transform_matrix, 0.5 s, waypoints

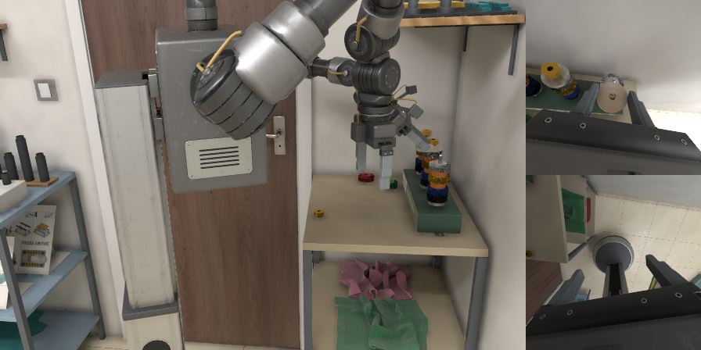R 376 -88 298, 0 0 -100, 0 -100 0, 110. L 668 213 249, 67 -32 -67, -44 -90 0, 52. Base. Camera -36 -998 670, 18 92 -35, 98 -20 -4
right matrix: 1.000 -0.001 0.000 0.376 -0.001 -1.000 -0.001 -0.088 0.000 0.001 -1.000 0.298; gripper: 0.110
left matrix: 0.601 -0.438 0.669 0.668 -0.296 -0.899 -0.323 0.213 0.743 -0.004 -0.669 0.249; gripper: 0.052
base: 0.000 0.000 0.000

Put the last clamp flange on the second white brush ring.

right matrix: 1.000 0.000 0.000 0.377 0.000 -1.000 0.000 -0.088 0.000 0.000 -1.000 0.298
left matrix: 0.600 -0.437 0.670 0.709 -0.296 -0.899 -0.322 0.193 0.743 -0.005 -0.669 0.240; gripper: 0.043
